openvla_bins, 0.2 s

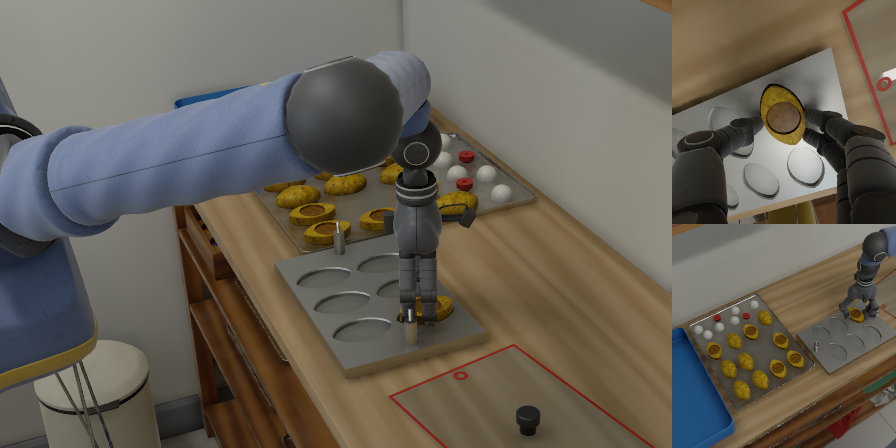R 129 117 1708, 7 88 47, -9 48 -88, 51, tips 0 -38 176, 15 35 178, -15 37 178. Base. Camera 958, -6 -88 -47

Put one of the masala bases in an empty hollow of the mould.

128 128 128 128 128 128 97 128 126 128 128 131 128 128 131 128 128 128 128
